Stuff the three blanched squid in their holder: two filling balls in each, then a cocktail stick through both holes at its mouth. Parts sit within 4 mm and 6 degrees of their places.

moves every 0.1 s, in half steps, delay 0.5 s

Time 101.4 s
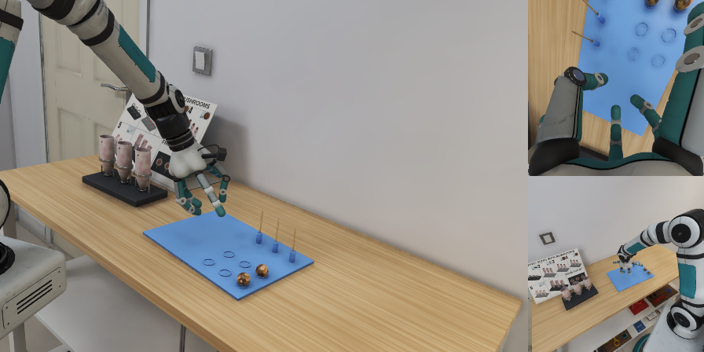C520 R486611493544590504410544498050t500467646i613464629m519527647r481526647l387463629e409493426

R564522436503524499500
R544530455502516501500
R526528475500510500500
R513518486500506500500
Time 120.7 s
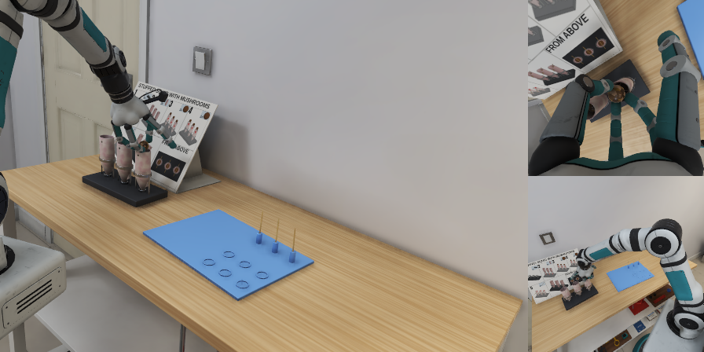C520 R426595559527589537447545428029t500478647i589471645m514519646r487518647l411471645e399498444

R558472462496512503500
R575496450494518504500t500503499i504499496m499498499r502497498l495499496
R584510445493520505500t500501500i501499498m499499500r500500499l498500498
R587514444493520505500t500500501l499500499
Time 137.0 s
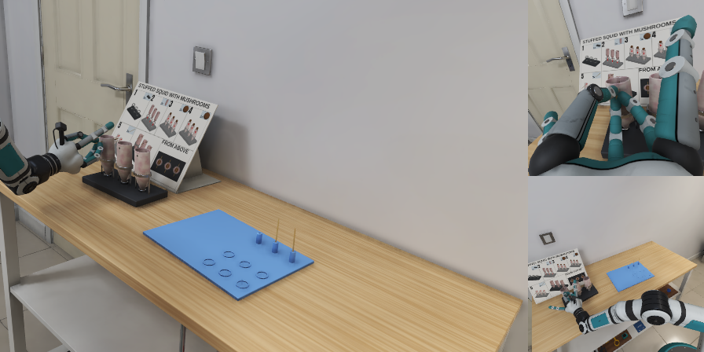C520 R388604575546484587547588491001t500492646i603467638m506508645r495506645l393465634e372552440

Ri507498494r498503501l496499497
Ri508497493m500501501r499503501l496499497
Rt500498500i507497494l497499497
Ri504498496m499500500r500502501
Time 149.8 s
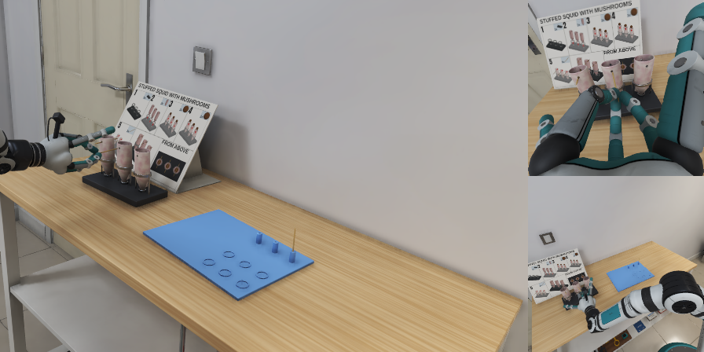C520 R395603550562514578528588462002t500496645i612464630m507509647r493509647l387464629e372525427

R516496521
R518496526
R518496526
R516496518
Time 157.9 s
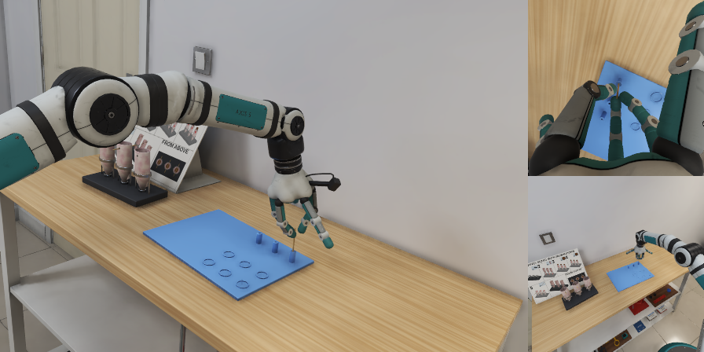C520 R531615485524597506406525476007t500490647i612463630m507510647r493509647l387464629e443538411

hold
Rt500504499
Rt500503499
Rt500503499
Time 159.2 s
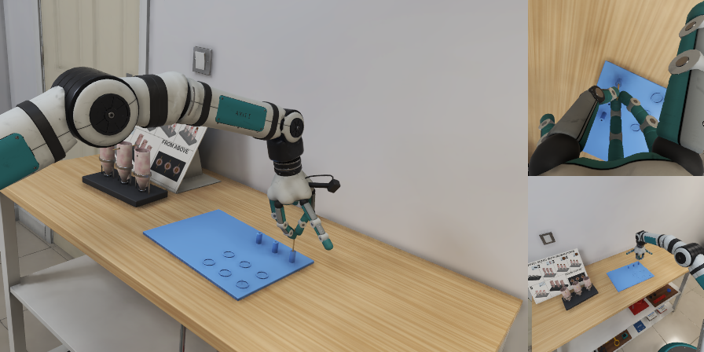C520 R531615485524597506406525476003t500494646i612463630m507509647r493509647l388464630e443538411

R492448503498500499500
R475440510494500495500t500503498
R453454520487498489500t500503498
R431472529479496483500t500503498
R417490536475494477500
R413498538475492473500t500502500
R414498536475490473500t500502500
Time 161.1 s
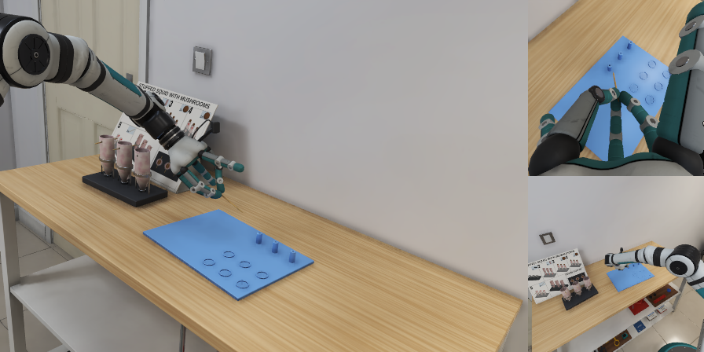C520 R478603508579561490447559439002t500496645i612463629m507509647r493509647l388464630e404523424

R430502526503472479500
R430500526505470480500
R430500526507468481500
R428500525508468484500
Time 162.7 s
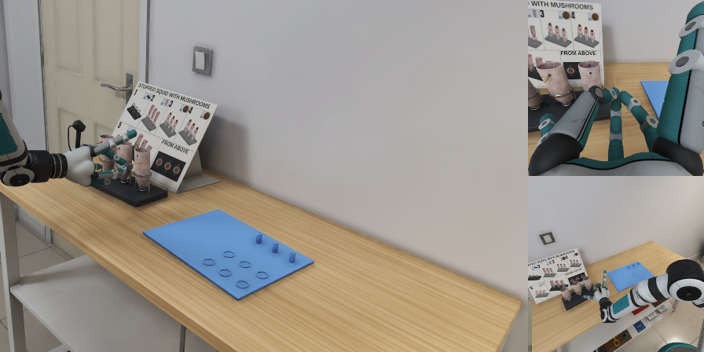C520 R413603536568509573540579453002t500496645i612463629m507509647r493509647l388464630e378520424

hold
R507498495
R511500492500498500500
R510500494
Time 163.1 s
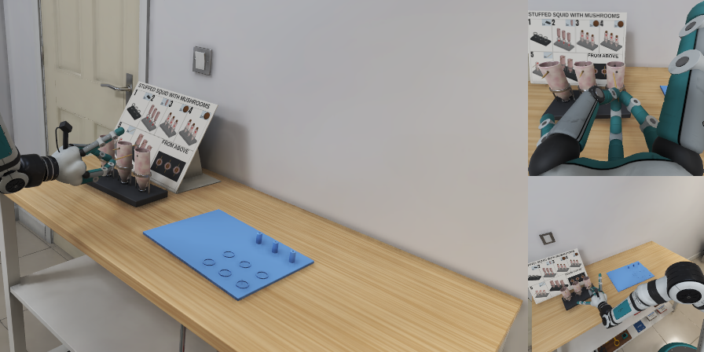C520 R408603538562506578544580459002t500496645i612463629m507509647r493509647l388464630e378520424

R508500497500498500500
R504498500
R504498500
hold
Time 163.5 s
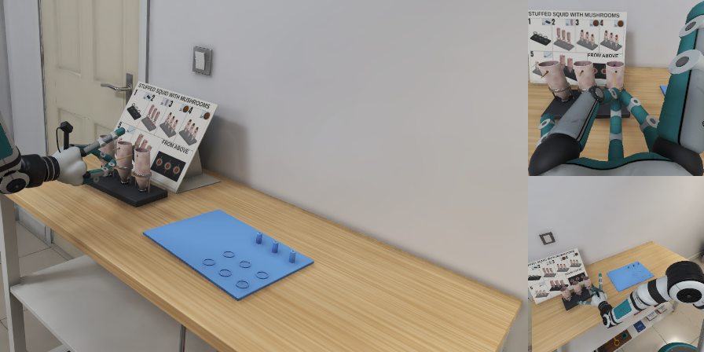C520 R409603537561506579545580459002t500496645i612463629m507509647r493509647l388464630e378520424

hold
hold
hold
hold
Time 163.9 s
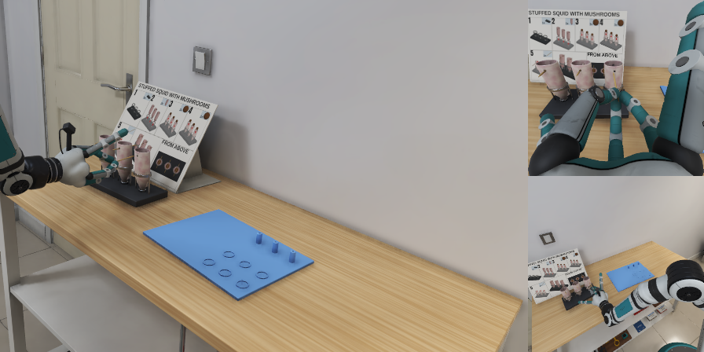C520 R410604537561506579545580459002t500496645i612463629m507509647r493509647l388464630e379520424

R504496497
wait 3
R504498497
R507498499
R508500502
R508500506
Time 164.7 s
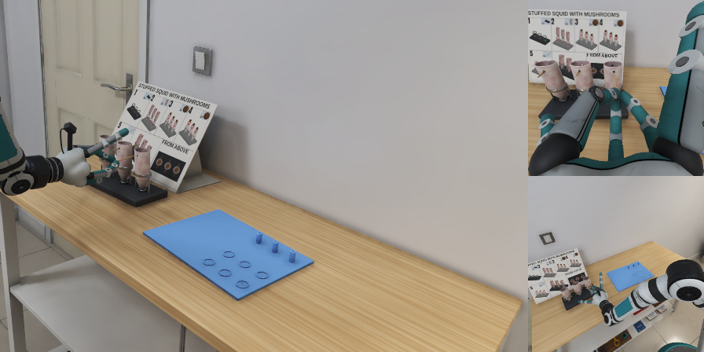C520 R411603537561506579545580459002t500496645i612463629m507509647r493509647l388464630e379520424

R511498514
R516496521
R518496526
R518496526
R515496520
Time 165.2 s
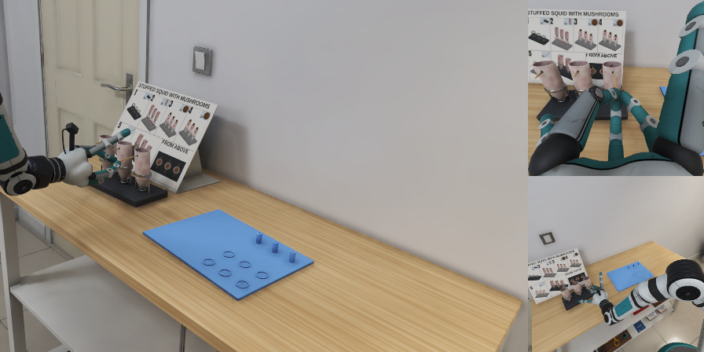C520 R412604538561506579545580459002t500496645i612463629m507509647r493509647l388464630e380521424

R512498512
R512498512
R515496520500502500500
R516498527500506500500
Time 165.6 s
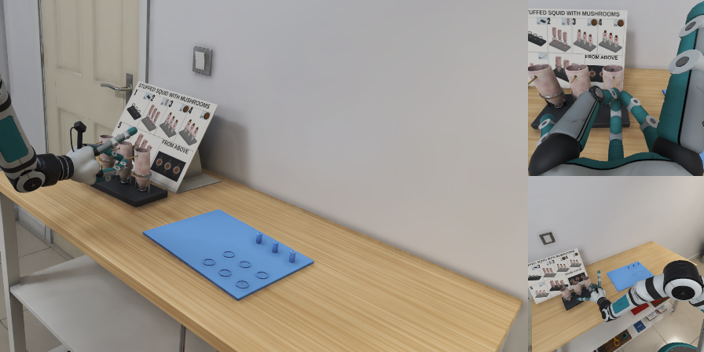C520 R416603545561506579545580459002t500496645i612463629m507509647r493509647l388464630e382523427

R513500528502506501500
R507498517502504501500
hold
hold
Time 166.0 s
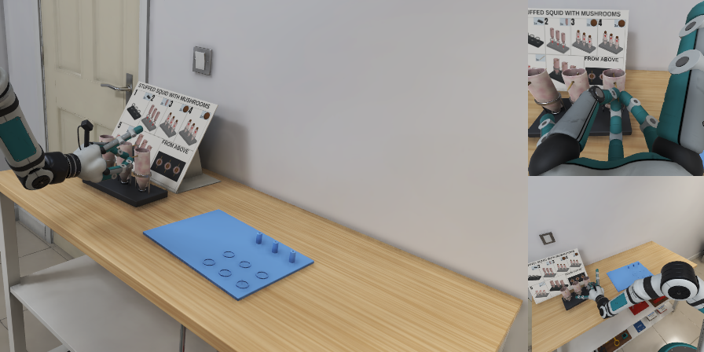C520 R418603549562506578544579459002t500496645i612463629m507509647r493509647l388464630e383526428

hold
Rt500499500
Rt500499500m500499500
Rm500501500r500501500
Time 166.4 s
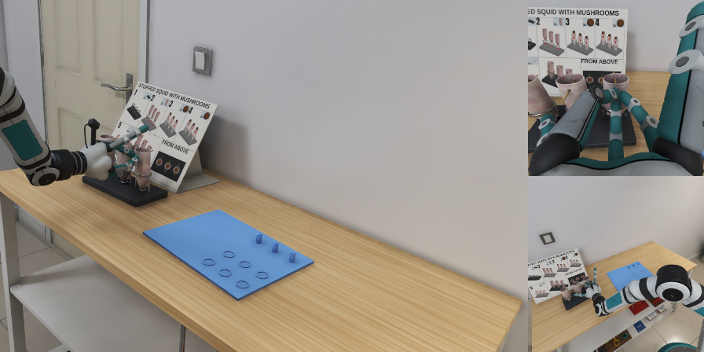C520 R420604553564506577543580458002t500496645i612463629m507509647r493509647l388464630e383529431

Rm501501500r499501500
Rt500499500
Rm501501500r499501500
Rt500496500m502503500r498503500
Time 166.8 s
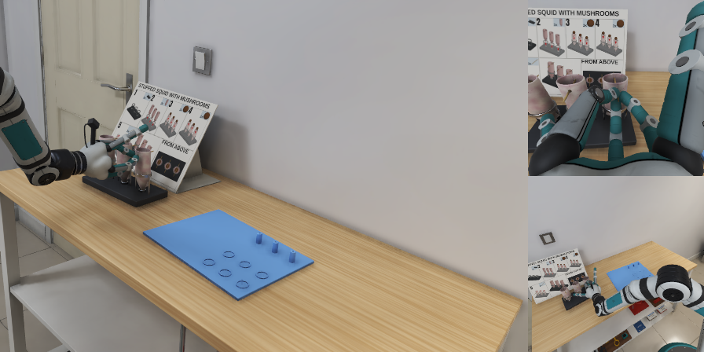C520 R420604553564506577543580458003t500495645i612463629m507509647r493509647l388464630e383529431

Rt500493501
Rt500493501m500501500r499501500
hold
hold
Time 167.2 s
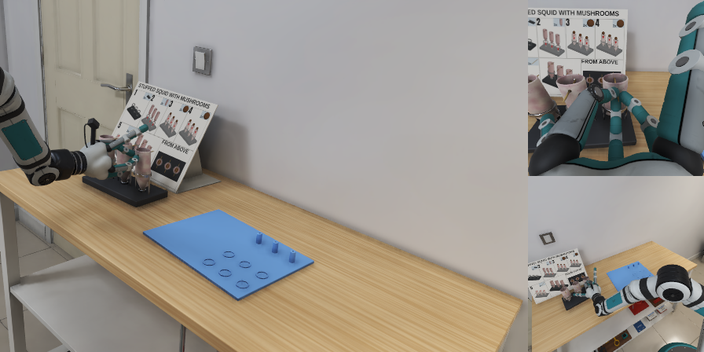C520 R420604553564506577543580458005t500494645i612463629m508510647r492510647l388464630e383529431

Rr501500500
Rt500499501
Rl499500499
hold
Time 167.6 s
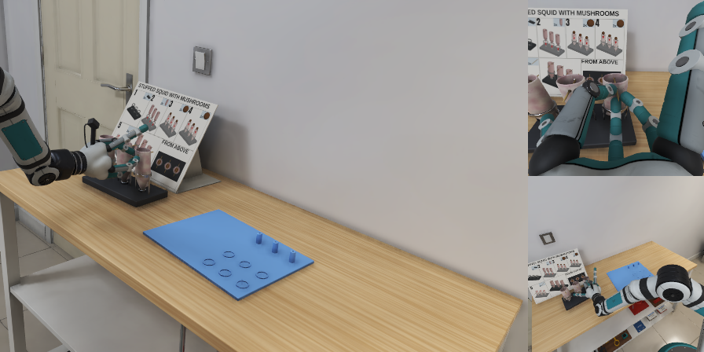C520 R420604553564506577543580458013t500486647i612463629m508512647r492512647l388464630e383529431

R499498493t500499500m501501500r499501500
R487496472499500502500t500495500m503504500r497503500
R472490451498498504500t500492500m505506500r495506500
R473470454492492512500t500489500m506508500r494508500
R484452468489486519500t500489500m507509500r493510500
R492438480486484524500t500488500m507510500r493510500
R493436486486482524500t500489500m507510500r492510500
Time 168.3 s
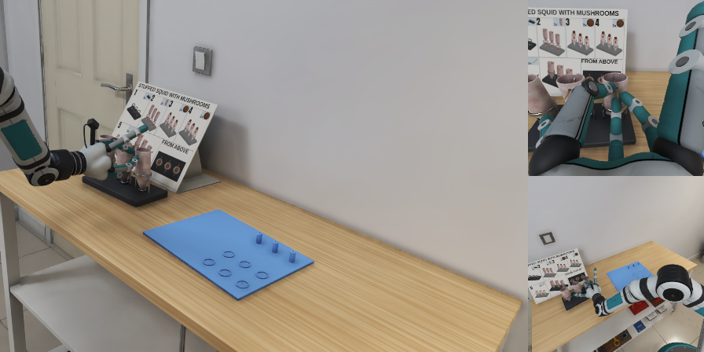C520 R418604550564507577543580458015t500485647i612463630m509513647r491513647l387464629e382527430

R494432488488480525500t500490500m506509500r494509500
R494432488488480525500t500494500
R495434487489480523500r498503500
R494442488492482521500
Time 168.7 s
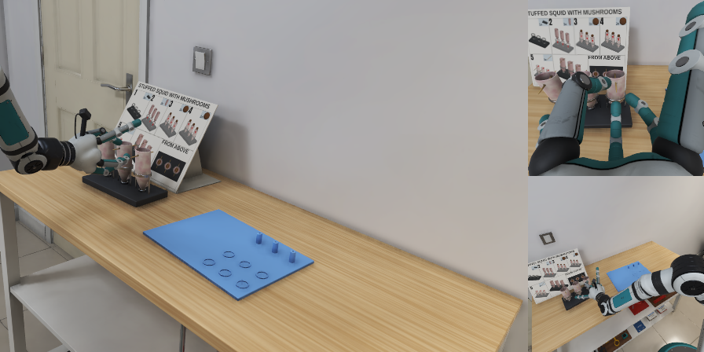C520 R414595543555520581537582455039t500472647i612463629m516522647r484522647l387464629e383513417

R497464492497490512500
R500488496498496504500
hold
R503498499
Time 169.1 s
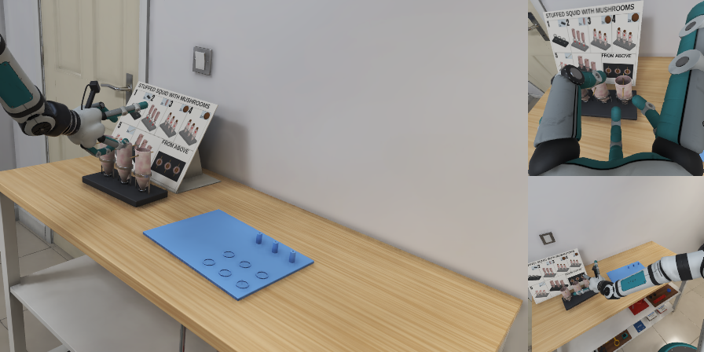C520 R411581541537536586529583453059t500462647i612463629m522530647r478530647l387464629e387502403

hold
hold
hold
hold
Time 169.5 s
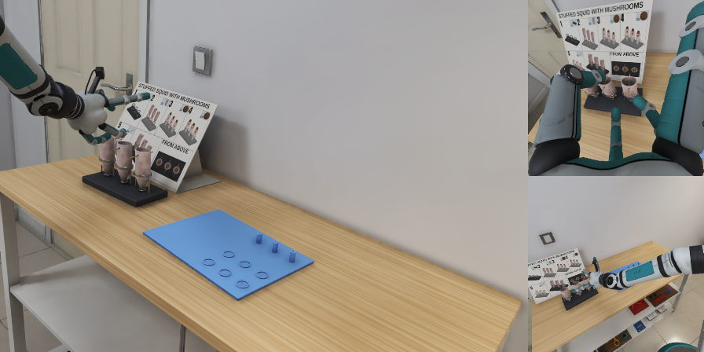C520 R411577540531540586527584452060t500462647i612463629m522531647r478530647l387464629e388500399

hold
hold
hold
hold
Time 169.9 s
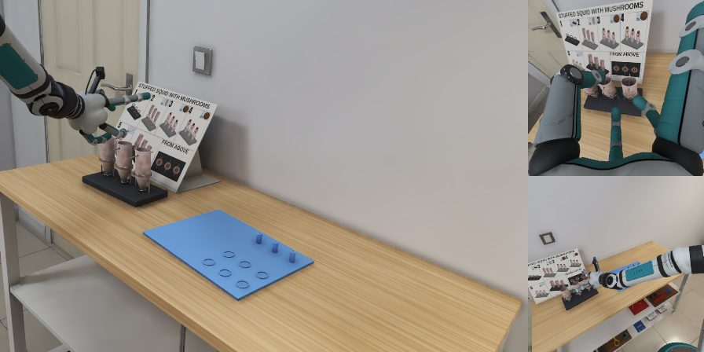C520 R411577540531539586527584452060t500462647i612463629m522531647r478530647l387464629e388500399

hold
hold
hold
hold
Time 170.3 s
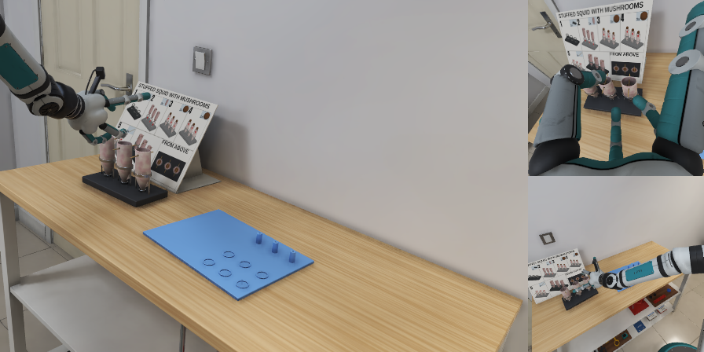C520 R411577540531539586527584452060t500462647i612463629m522531647r478530647l387464629e388500399

done
